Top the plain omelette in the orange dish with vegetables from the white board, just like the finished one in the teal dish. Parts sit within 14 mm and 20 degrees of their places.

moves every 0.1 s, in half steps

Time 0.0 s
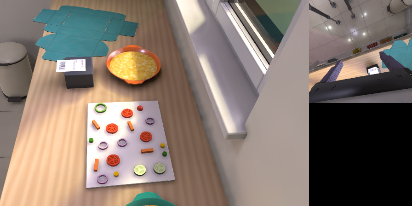C545 R359628468501600501501499600110e366597382

hold
B503501500
B512502500
B524505500
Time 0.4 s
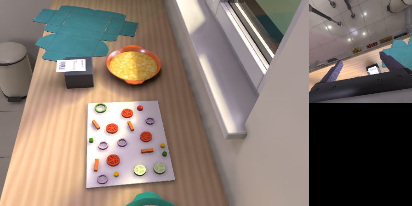C545 R361628468501600501501499600110e368597382

B537508500
B548510500
B556511500
B562513500
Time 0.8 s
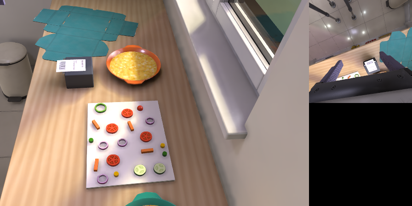C545 R381628472501600501501499600110e386597386

B566514500
B568514500
B567513500
B563513500
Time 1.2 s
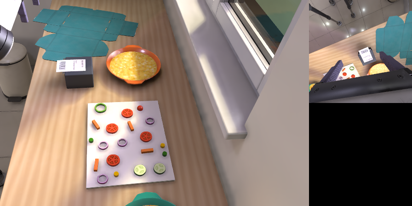C545 R409628478501600501501499600110e414597391

B556512500
B548510500
B539508500
B528506500
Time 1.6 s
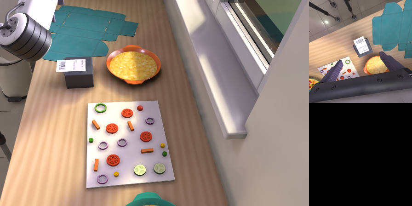C545 R428628481501600501501499600110e434597395

B515503500
hold
hold
hold
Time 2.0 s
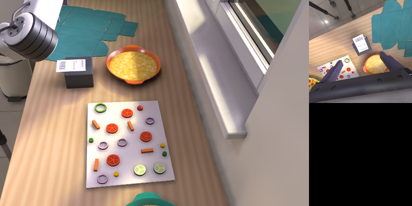C545 R430628482501600501501499600110e438597396

hold
hold
hold
hold
R508508489500500500460
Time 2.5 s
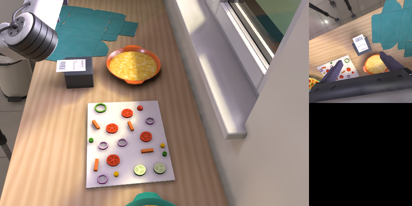C545 R430628482501600501501499600110e438597396

R520518474500500500460
R538534450500500500460
R552546430500500500460e477532427
R561556417500500500465e461526414
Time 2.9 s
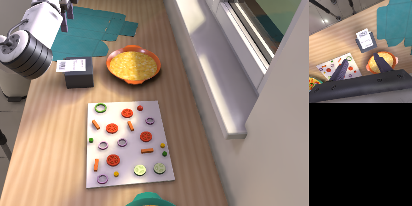C545 R438636471501600501501499600070e436603387

R563558416e451516416
R563562416e451518424
R561564417e458530434
R561566417499502501500e457524441
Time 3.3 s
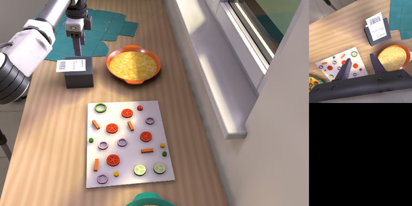C545 R451649454501600501500499600055e427608370

R560568419e456516448
R562568420e461524454
R559572423e473544459
R557576425e477552463
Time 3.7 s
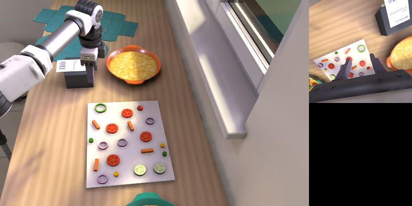C545 R463663438500600500501500600055e419614361

R554578425e477546469
R553580426
R552584430
R549588436
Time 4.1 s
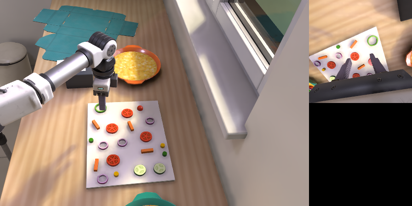C545 R474680424500600500501500600055e415624355

R542584443
R531566457
R520542474
R508520489
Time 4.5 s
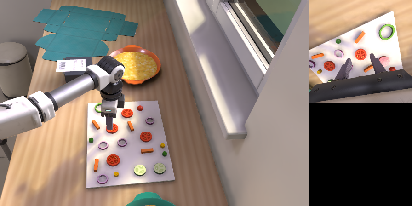C545 R480692416500600500501500600055e414631354

hold
R500500500
hold
R501502501
R501516501
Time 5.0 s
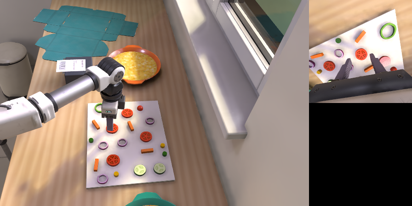C545 R480693416500600500501500600055e414632354

R503534503
R503544503
R503542503
R501532501
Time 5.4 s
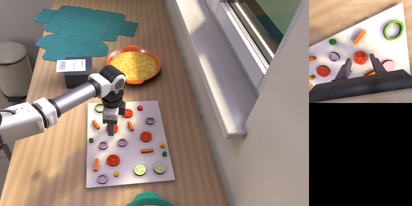C545 R481701416500600500501500600055e415635354

R501520501
R500510500
hold
hold
R500500500
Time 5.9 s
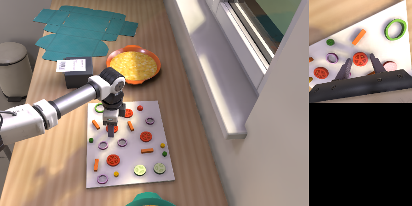C545 R481702417501600501501499600055e415637354

R500498500
R500496500
hold
hold
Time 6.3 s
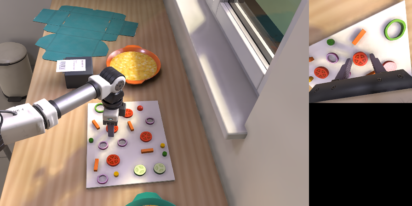C545 R481702417500600500501500600055e415636354

R500500500500500500497
R500500500500500500496
hold
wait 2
R500500500500500500497
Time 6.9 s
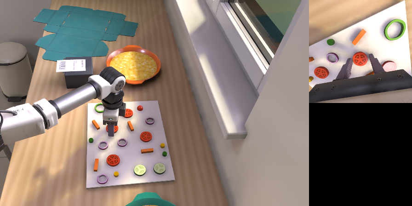C545 R481702417500600500501500600048e415636354

hold
R500500500500500500497
hold
R500500500500500500497
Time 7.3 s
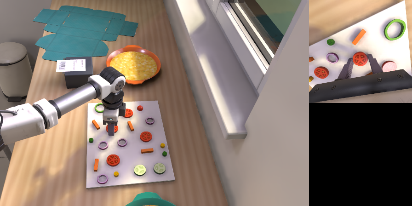C545 R481702417500600500501500600043e415636354

hold
hold
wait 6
R500488500
R500472503
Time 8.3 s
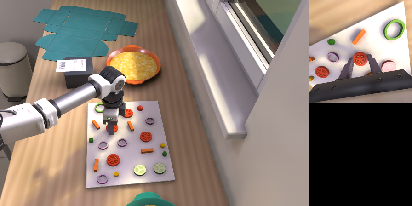C545 R481700417500600500501500600043e415636354

R502450518500502500500
R505438541500504500500
R509444565500504500500
R512462585500504500500
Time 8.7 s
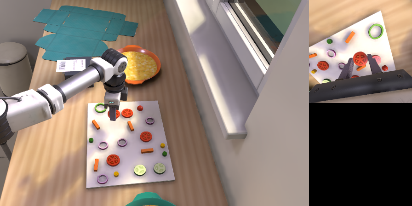C545 R482689426500600500503500600043e419630358

R514480595500506500500
R512490599500506500500e561498563
R512496599500506500500e560502567
R514498600500506500500e557500570
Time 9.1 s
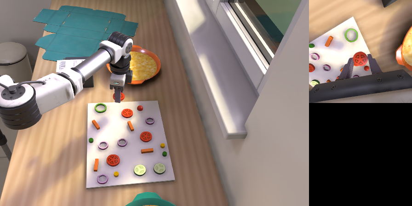C545 R484687446500600500508500600043e431629370

R515498599e553498572
R512502599500504500500e549502573
R512502599501506499500
R512500599501506499500
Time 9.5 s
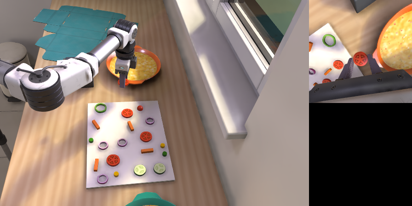C545 R487688466500600500511500599043e442629385

R514498597501504499500
R514498600500504500500
R514500600499506499500
R512500599499506499500
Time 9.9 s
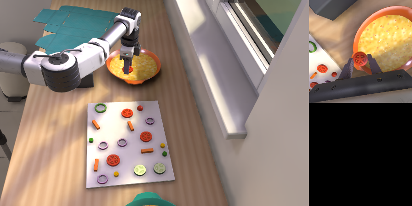C545 R490688487500600499515501599043e449629403

R514500597501506499500
R514500597
R512500599501504499500
R512500599501506499500
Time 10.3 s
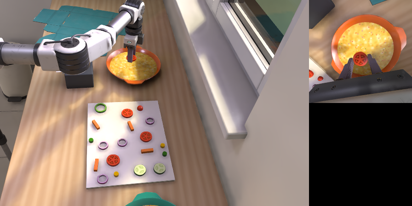C545 R492688507500600500518500598043e452629423

R512502596501506499500
R511504589500504500500
R508506569500502500500
R505506544501502499500
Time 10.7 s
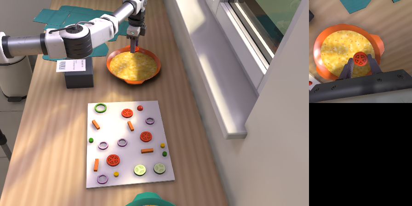C545 R494689523499600500521501598043e451630442

R504504518
hold
hold
hold
R497516497
